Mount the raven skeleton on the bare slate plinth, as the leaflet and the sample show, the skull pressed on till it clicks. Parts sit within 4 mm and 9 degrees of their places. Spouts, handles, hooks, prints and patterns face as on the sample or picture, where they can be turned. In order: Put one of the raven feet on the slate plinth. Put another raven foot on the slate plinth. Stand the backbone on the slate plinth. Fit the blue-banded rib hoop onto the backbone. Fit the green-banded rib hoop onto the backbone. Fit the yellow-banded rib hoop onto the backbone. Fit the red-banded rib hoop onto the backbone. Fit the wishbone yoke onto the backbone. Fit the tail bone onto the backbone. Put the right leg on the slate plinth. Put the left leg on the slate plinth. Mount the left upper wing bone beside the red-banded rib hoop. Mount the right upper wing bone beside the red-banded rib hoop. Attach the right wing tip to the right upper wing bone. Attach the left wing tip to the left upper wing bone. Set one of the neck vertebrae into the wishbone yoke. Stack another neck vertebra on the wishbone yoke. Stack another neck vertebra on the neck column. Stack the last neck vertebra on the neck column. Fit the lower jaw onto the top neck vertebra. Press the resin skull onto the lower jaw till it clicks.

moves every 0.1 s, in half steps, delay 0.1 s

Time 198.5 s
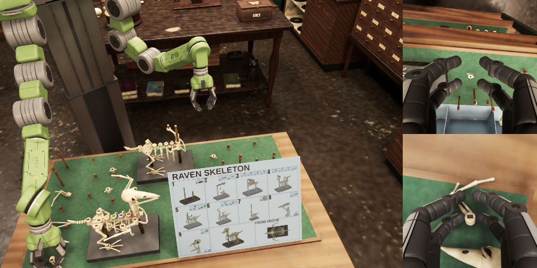C544 R364739349494595470406484469006t518488646i518510647m482515647r482485647e349654439 L490702503504598480598500520023t518520647i518480646m482481646r482519646e429673554

Rt500504501i500495500
Rt500504501m500499500
Rt500504500
Rt500504497i500492496m500492497r500507497
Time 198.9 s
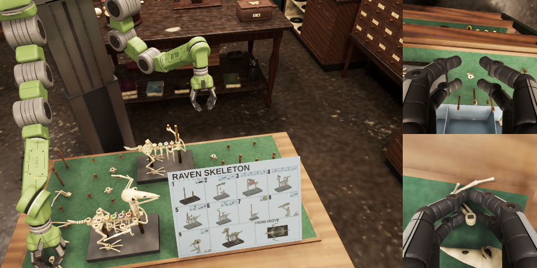C544 R364739349494595470406484469000t518492647i518506647m482517647r482485646e349654439 L490702503504598480598500520023t518520647i518480646m482481646r482519646e429673554

Rt500502498i500494497m500494498r500505499
Rt500504498i500492497m500493498r500507499
Rt500504499r500506499
hold
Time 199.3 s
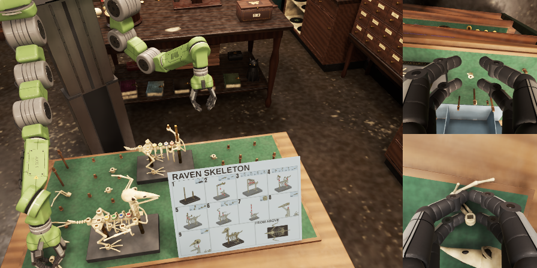C544 R364739349494595470406484469000t518493646i518505647m482515646r482486647e349654439 L490702503504598480598500520023t518520647i518480646m482481646r482519646e429673554

hold
Ri500494497
R501498506
R503496508t500503498
Ri500495497
